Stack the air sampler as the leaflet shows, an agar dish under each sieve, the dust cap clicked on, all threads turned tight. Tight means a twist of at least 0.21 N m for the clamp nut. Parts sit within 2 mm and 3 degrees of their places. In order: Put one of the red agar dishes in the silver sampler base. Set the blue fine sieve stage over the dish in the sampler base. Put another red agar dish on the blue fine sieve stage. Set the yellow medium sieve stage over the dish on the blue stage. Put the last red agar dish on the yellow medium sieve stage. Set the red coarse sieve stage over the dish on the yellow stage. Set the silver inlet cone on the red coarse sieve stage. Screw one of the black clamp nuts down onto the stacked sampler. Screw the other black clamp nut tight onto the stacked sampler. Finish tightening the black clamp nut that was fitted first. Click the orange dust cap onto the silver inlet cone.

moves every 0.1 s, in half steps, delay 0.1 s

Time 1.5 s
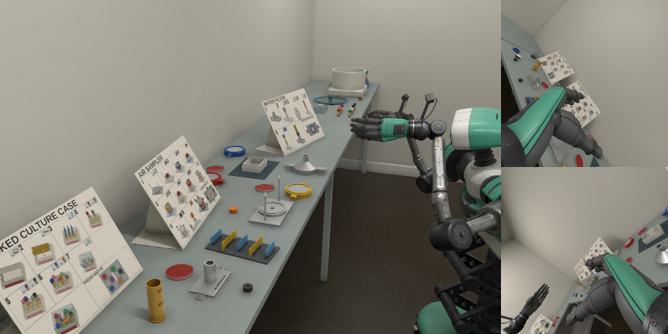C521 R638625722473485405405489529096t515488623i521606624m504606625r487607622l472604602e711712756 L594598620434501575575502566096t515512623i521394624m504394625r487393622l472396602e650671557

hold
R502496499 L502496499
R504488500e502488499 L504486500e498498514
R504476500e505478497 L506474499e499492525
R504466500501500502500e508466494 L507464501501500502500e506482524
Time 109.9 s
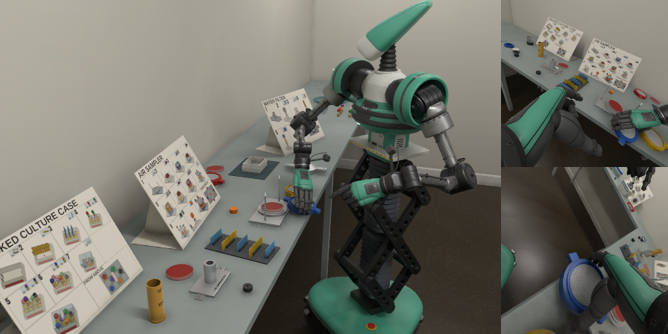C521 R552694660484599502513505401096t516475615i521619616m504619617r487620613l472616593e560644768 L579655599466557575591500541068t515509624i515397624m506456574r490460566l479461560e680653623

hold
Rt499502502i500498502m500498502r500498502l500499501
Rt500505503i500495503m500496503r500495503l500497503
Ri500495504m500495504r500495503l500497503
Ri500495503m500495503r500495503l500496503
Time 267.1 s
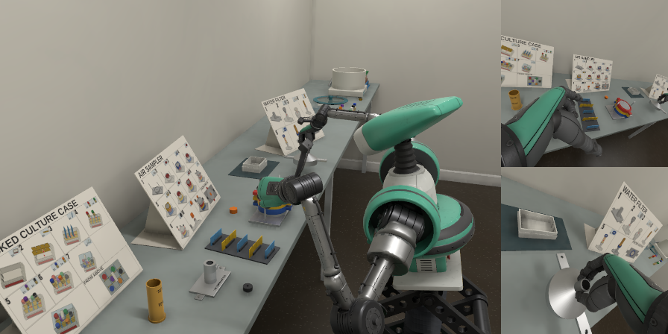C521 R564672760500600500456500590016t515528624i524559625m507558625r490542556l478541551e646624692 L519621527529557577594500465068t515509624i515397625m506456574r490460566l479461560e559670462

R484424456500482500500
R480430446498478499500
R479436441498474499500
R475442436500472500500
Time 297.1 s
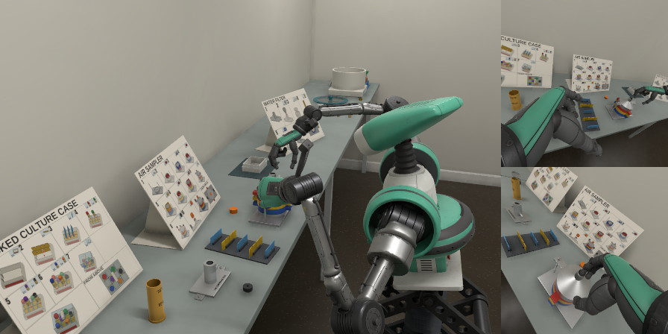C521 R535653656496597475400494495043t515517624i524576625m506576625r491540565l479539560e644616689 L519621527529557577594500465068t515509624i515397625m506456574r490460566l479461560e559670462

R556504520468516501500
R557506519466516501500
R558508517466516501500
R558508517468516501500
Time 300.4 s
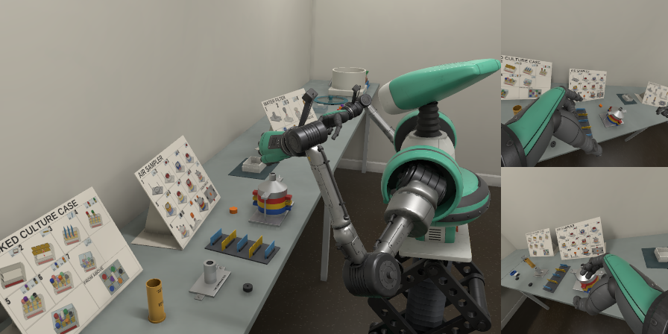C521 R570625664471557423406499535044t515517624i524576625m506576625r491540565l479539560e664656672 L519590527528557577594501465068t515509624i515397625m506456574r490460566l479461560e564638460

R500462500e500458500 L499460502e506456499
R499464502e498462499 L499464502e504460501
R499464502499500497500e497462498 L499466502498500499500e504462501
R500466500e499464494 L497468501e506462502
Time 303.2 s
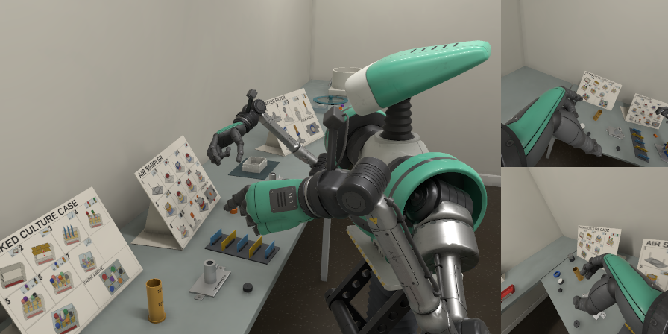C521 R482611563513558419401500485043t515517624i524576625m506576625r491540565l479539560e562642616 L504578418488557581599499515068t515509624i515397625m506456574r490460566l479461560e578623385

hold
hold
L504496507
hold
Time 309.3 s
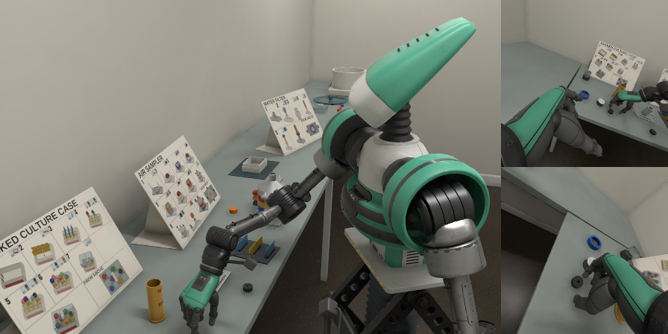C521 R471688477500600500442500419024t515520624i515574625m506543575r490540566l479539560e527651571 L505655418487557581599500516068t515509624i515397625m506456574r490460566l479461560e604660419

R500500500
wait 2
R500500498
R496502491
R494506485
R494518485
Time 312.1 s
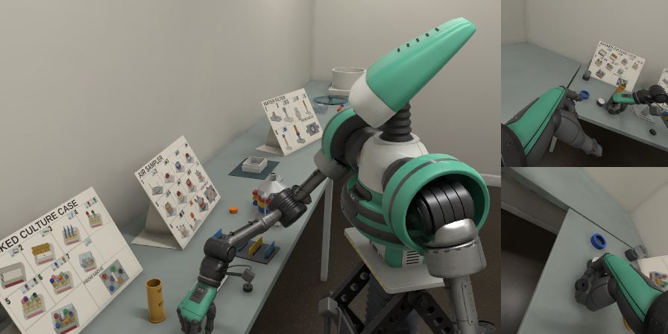C521 R469694474500600500442500418011t515529624i516565625m506543572r490540563l479539557e527651567 L505655418487557581599500516068t515509624i515397625m506456574r490460566l479461560e604660419

Ri501488497m500500497r500500497l500500498
Rm500500497r500500497l500500498
R500494500
R501470506500504500500m500500497r500501497l500501498 L500496500
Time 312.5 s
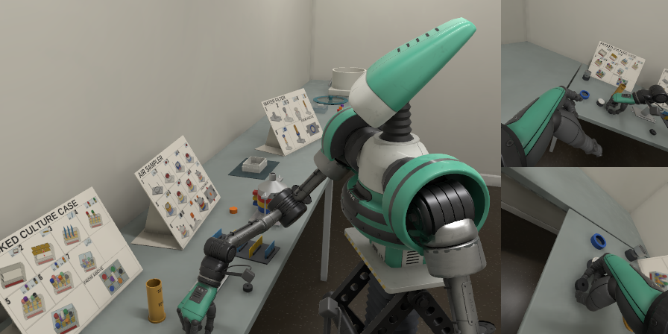C521 R469694474500600500442500418010t515529624i516565625m506543568r490540560l479540554e527651567 L505655418487557581599500516068t515509624i515397625m506456574r490460566l479461560e604660419

R504440516500508500500 L500492500
R510418533502516501500m500500497l500501498 L500484502
R516412548502526501500r499501499 L500478502
R519414559502532500500 L500472500
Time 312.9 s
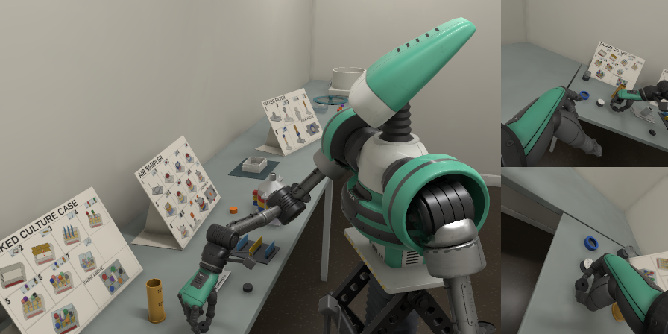C521 R470683478500600500437500422010t516529624i515565625m506543565r491541557l479541552e526650571 L505653418487557581599500516068t515509624i515397625m506456574r490460566l479461560e604660418

R520420567502534500500m500501498r499501499l500501499 L500470500
R521426569502536500500 L500468500
R521432569502536500500 L500468500e487498491
R519436571502538500500 L502468500e487498491
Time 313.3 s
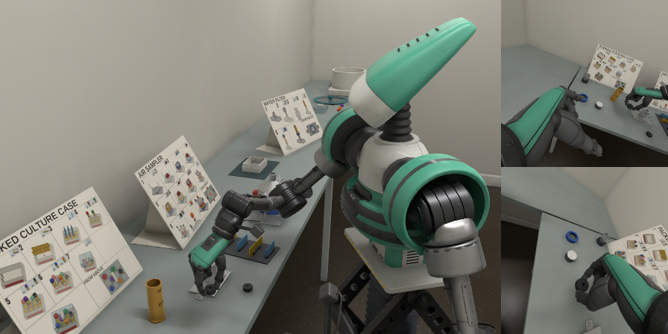C521 R475666491499600499420499441011t516529624i515565625m506544563r490542556l478542551e528649579 L505647418487557581599500516068t515509624i515397625m506456574r490460566l479461560e602659416

R521442569502536500500 L500470500e489496490
R517454553501528498500 L500474500
R511470538501520498500 L500482500
R505486519
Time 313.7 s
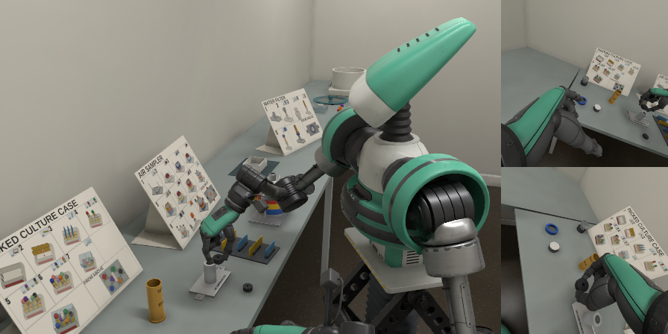C521 R479654505499600499407499462011t516529624i515565625m506544562r490542556l478542551e530648585 L505641418486557581599500516068t515509624i515397625m506456574r490460566l479461560e600658414

R501494506502504500500 L500498500
hold
hold
B500500499
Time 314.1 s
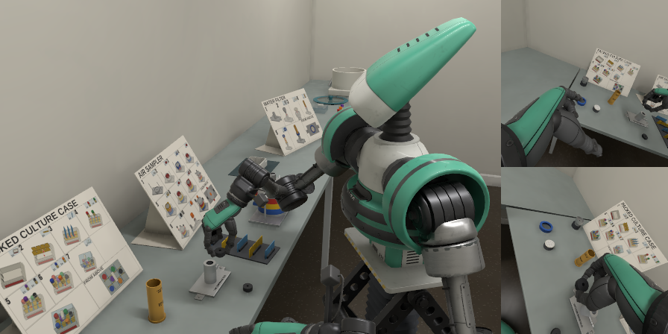C521 R480652508500600500406500467011t516529624i515565625m506544562r490542556l478542551e530648585 L505640418487557581599500516068t515509624i515397625m506456574r490460566l479461560e600658413

B500501491
B501501475
B501501457
B501502444
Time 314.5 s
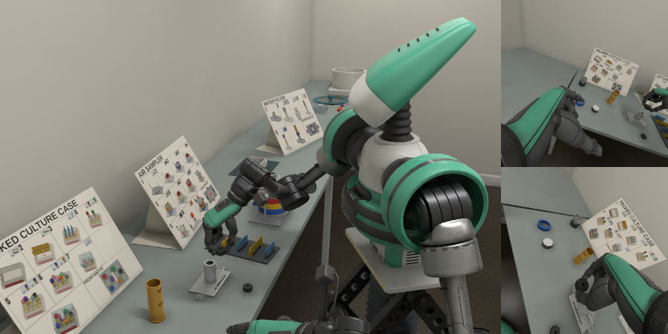C521 R480652511500600500405500470011t516529624i515565625m506544562r490542556l478542551e532648587 L502640420489557581599500513068t515509624i515397625m506456574r490460566l479461560e597658413

B502503436
B502503434
B502502436
R500500500 B501502444
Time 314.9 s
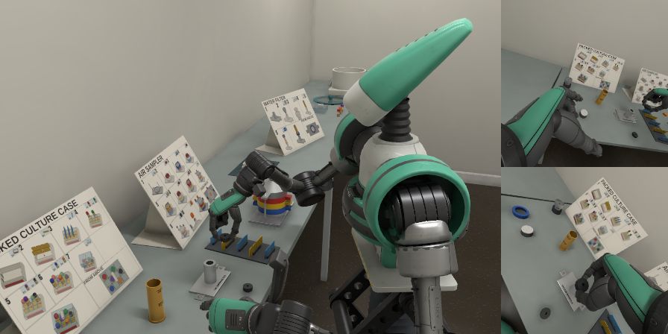C521 R482652529500600500401500488011t516529624i515565625m506544562r490542556l478542551e547648594 L488640436504557582600500495068t515509624i515397625m506456574r490460566l479461560e579658411

B501501458
B501501475
hold
hold
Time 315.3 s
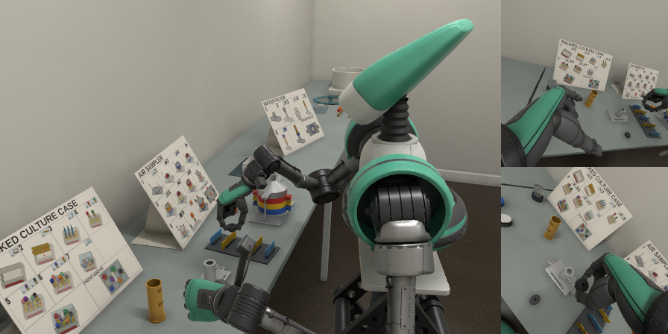C521 R486652542500600500400500501011t516529624i515565625m506544562r490542556l478542551e559648598 L479640449515557581598500482068t515509624i515397625m506456574r490460566l479461560e567658412

hold
hold
hold
hold
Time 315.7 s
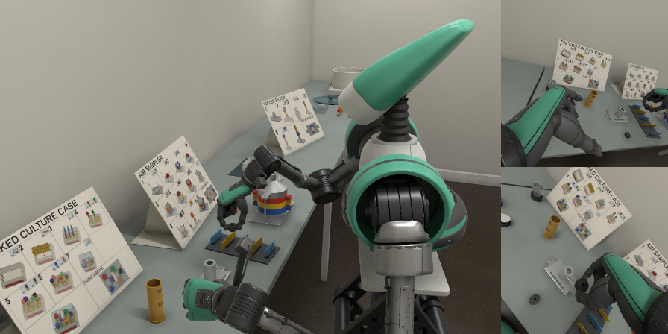C521 R486652542500600500400500501011t516529624i515565625m506544562r490542556l478542551e559648598 L479640448515557581598500482068t515509624i515397625m506456574r490460566l479461560e567658412

hold
R507496524500490500500
R515494552500480500500
R522494574498472501500
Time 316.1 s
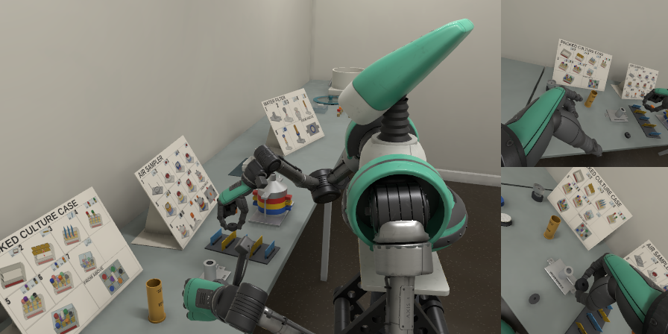C521 R486652543500600500400500498011t516529624i515565625m506544562r490542556l478542551e561647599 L479640448515557581598500482068t515509624i515397625m506456574r490460566l479461560e567658412

R525492584498468501500
R524492587498466501500
R523492586497466499500
R524492583499466498500
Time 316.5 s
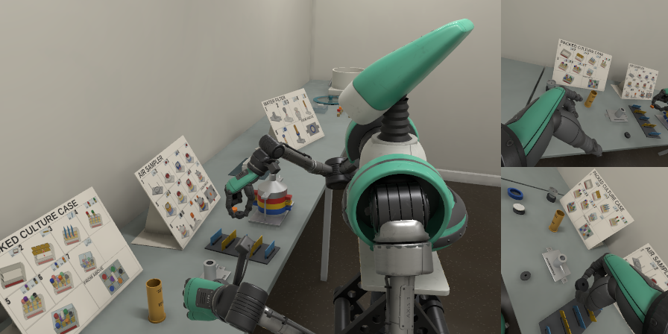C521 R491651560500600500403500476011t516529624i515565625m506544562r490542556l478542551e576641613 L479640449515557581598500482068t515509624i515397625m506456574r490460566l479461560e567658412

R524494583500464500500
R524496583498464501500
R524494583498466501500e545480513
R522494581500466500500
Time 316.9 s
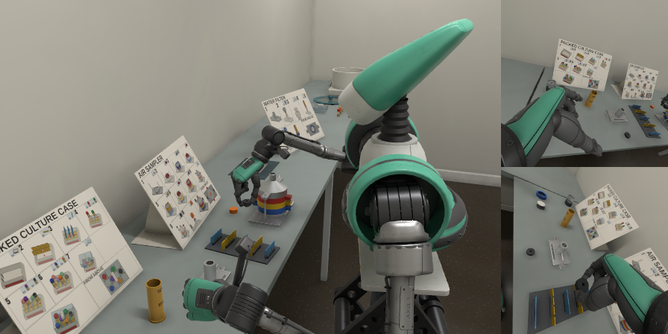C521 R497651578500600500412500452011t516529624i515565625m506544562r490542556l478542551e590632620 L479640448515557581598500482068t515509624i515397625m506456574r490460566l479461560e567658412

R522496581500466500500
R521498579500464500500
R523498578500464500500
R523500578500466500500
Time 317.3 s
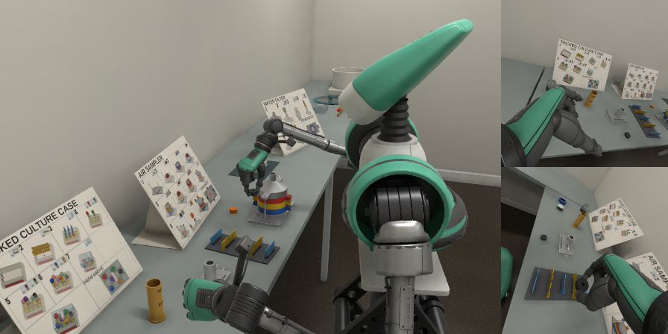C521 R502650596500600500427500431011t516529624i515565625m506544562r490542556l478542551e595630622 L479640448515557581598500482068t515509624i515397625m506456574r490460566l479461560e567658412

R522500577500466500500
R521502575500466500500
R520502573502466499500
R519506572502466499500
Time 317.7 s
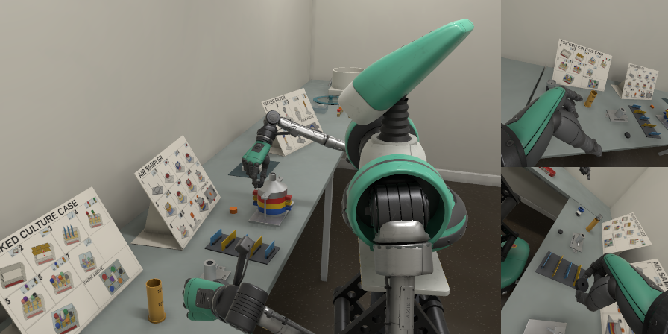C521 R507651613500600499447499415011t516529624i515565625m506544562r490542556l478542551e594627623 L479640449515557581598500482068t515509624i515397625m506456574r490460566l479461560e567658412

R519508569501466502500
R519514562500466500500e482472512
R516518554502466499500e483462514
R510524537503472501500e482474509
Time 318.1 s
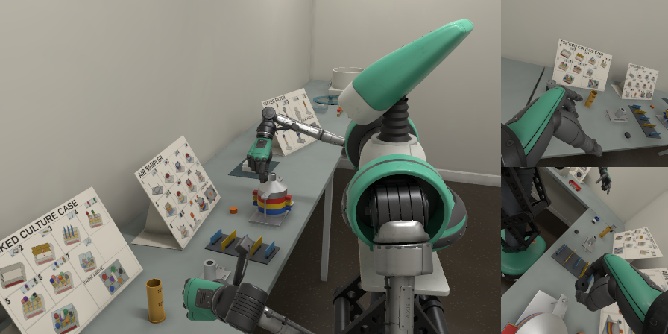C521 R511653627500600499470499405011t516529624i515565625m506544562r490542556l478542551e591622626 L479640449515557581598500482068t515509624i515397625m506456574r490460566l479461560e567658412

R505528518501480502500e488488503
R502524506500490500500e494494502
R501516502502496499500e499492503
R500508500e501496502
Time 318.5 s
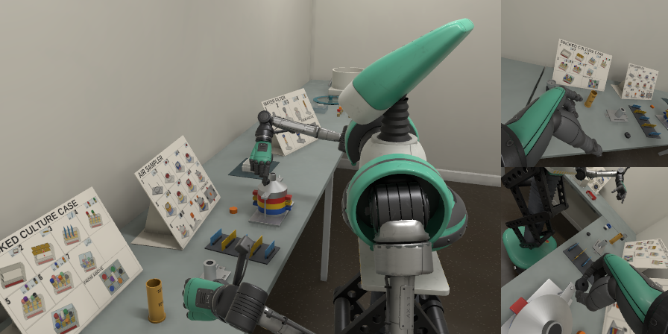C521 R512659632500600500485500401011t516529624i515565625m506544562r490542556l478542551e588618627 L479640449515557581598500482068t515509624i515397625m506456574r490460566l479461560e567658412

Re501498502
hold
hold
hold
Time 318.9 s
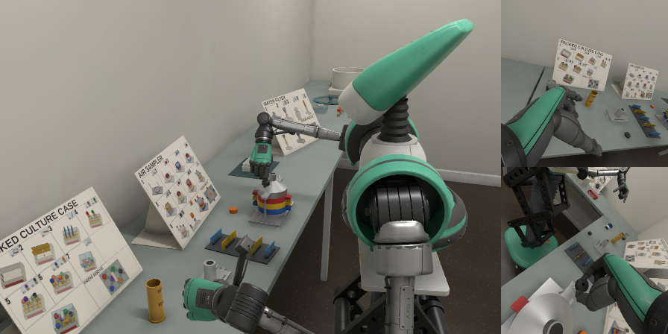C521 R512660632500600500486500401011t516529624i515565625m506544562r490542556l478542551e588617627 L479640449515557581598500482068t515509624i515397625m506456574r490460566l479461560e567658412

hold
R499502496
R497506492
R497520495
R499532498
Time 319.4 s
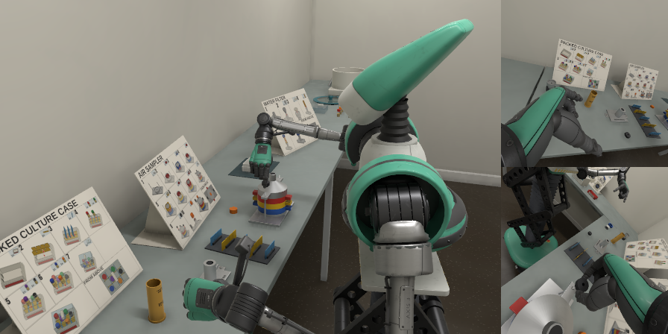C521 R512660632500600500486500401011t516529624i515565625m506544562r490542556l478542551e588618627 L479640449515557581598500482068t515509624i515397625m506456574r490460566l479461560e567658412

R500530500t500512497i502487496m500501500r500501500
R500520500
hold
hold
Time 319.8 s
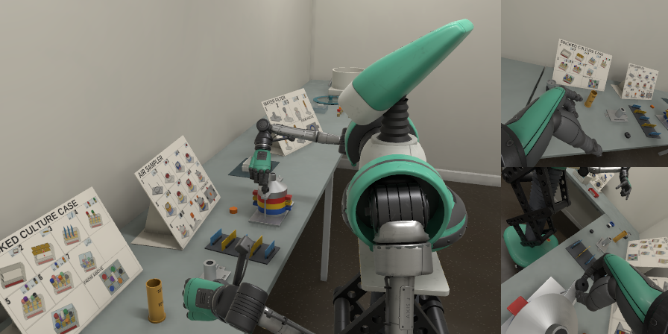C521 R512666631500600500486500401011t515529624i515565625m506545562r490543556l478542551e588620626 L479640449515557581598500482068t515509624i515397625m506456574r490460566l479461560e567658412

hold
R501502502
hold
hold
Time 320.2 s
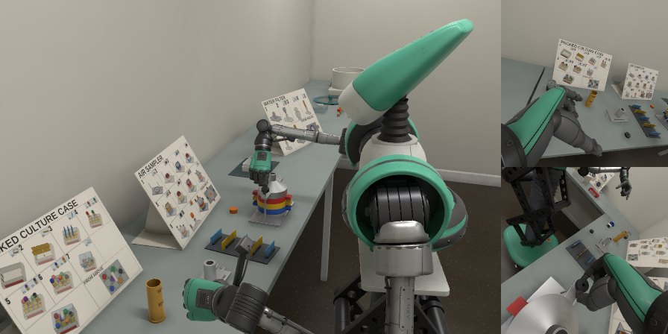C521 R512666631500600500486500401011t515529624i515565625m506545562r490543556l478542551e588620626 L479640448515557581598500482068t515509624i515397625m506456574r490460566l479461560e567658412

R501498502
R498496501
R497496499
R493498497
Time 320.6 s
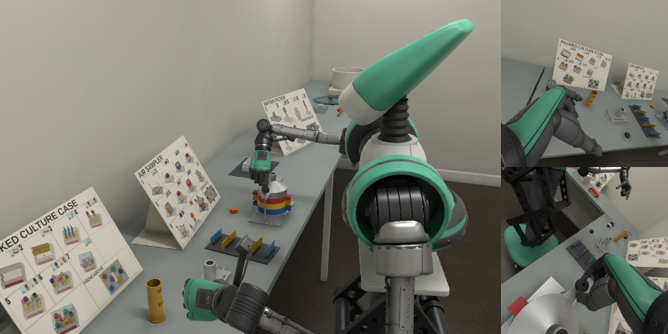C521 R512666631500600500486500401011t515529624i515565625m506545562r490543556l478542551e588620626 L479640448515557581598500482068t515509624i515397625m506456574r490460566l479461560e567658412

hold
hold
R500504500
R500508500
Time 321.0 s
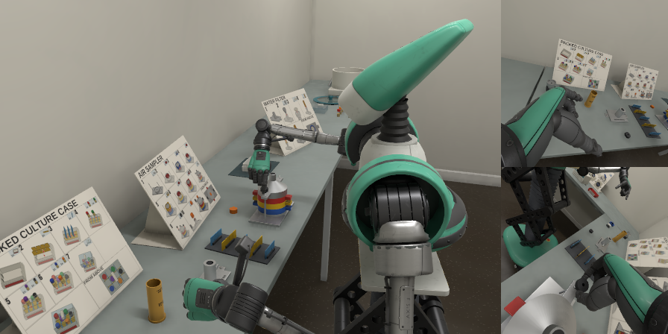C521 R511666631500600500486500401011t515529624i515565625m506545562r490543556l478542551e587620626 L479640449515557581598500482068t515509624i515397625m506456574r490460566l479461560e567658412

hold
R502506499
hold
hold
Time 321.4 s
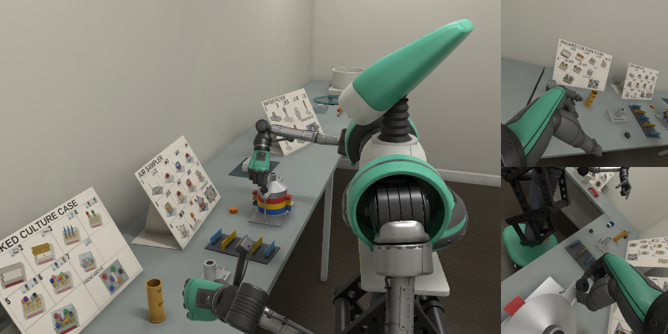C521 R511666631500600500486500401011t514529624i515565625m506545562r490543556l478542551e587620626 L479640448515557581598500482068t515509624i515397625m506456574r490460566l479461560e567658412

R500500500
R503496501t503513497i502488497
R504496499
R506498498
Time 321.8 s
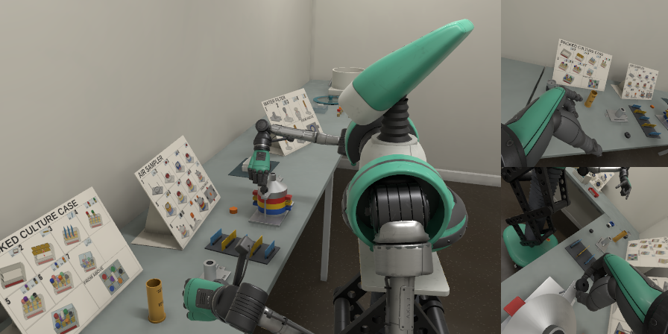C521 R511666631500600500486500401011t515529624i516565625m506545562r490543556l478542551e588620626 L479640449515557581598500482068t515509624i515397625m506456574r490460566l479461560e567658412

hold
hold
R500504500
R500510500
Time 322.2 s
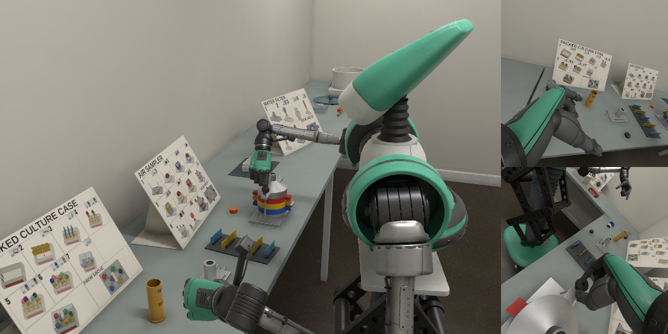C521 R512666631500600500486501401011t516530624i516565625m506545562r490543556l478542551e588620626 L479640449515557581598500482068t515509624i515397625m506456574r490460566l479461560e567658412

hold
hold
hold
R498502501
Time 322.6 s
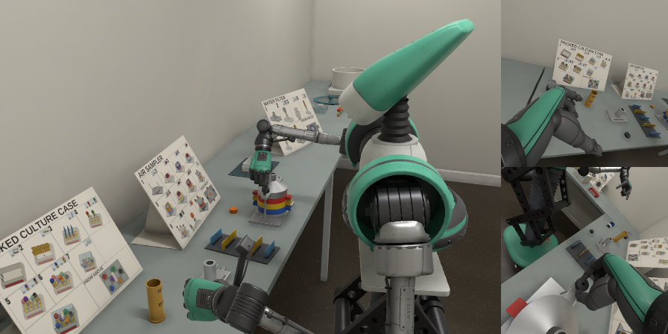C521 R512666631500600500486500401011t516530624i516565625m506545562r490543556l478542551e588620626 L479640448515557581598500482068t515509624i515397625m506456574r490460566l479461560e567658412

R498496501
hold
R499498503
hold
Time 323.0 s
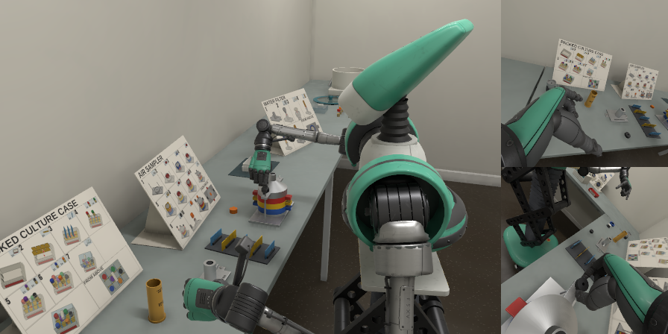C521 R512666631500600500486500401011t516530624i516565625m506545562r490543556l478542551e588620626 L479640449515557581598500482068t515509624i515397625m506456574r490460566l479461560e567658412

R498500501
R500506500
R500508500
R500506500
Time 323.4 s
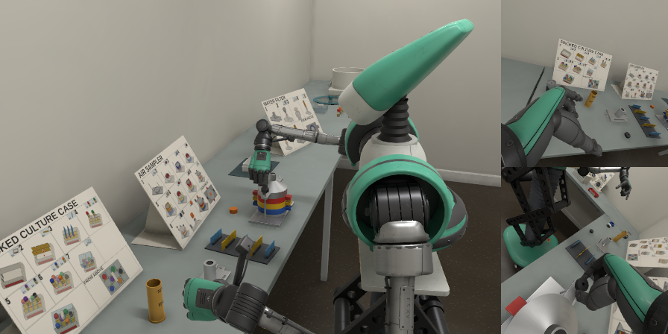C521 R511666631500600500486500401011t516530624i516565625m506545562r490543556l478542551e588620626 L479640448515557581598500482068t515509624i515397625m506456574r490460566l479461560e567658412

hold
hold
hold
R502502499
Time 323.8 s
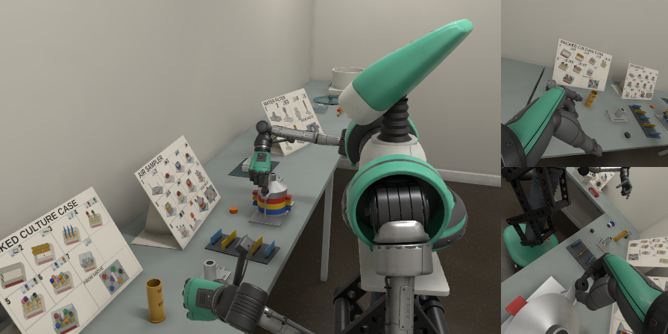C521 R511667631500600500486500401011t516530624i516565625m506545562r490543556l478542551e588621626 L479640449515557581598500482068t515509624i515397625m506456574r490460566l479461560e567658412

R503506498
R503508498
R502508499
hold
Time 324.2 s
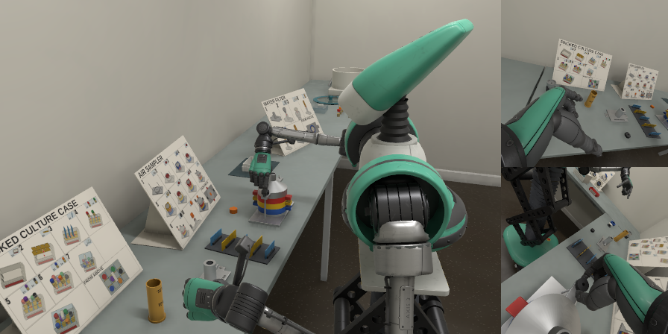C521 R512668631500600500486500401011t515529624i516565625m506545562r490543556l478542551e588621626 L479640449515557581598500482068t515509624i515397625m506456574r490460566l479461560e567658412

R502504499500506500500
R500504500500534500500
R499502498500562500500
R498504497500578500500
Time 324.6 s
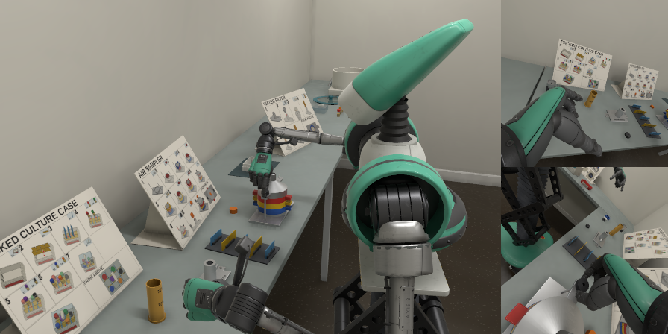C521 R512669631500600500470500405011t515529624i516565625m506545562r490543556l478542551e591620626 L479640448515557581598500482068t515509624i515397625m506456574r490460566l479461560e567658412

R498504497500582500500
R498504497499586498500
R498506497499592498500
R501506497500596500500
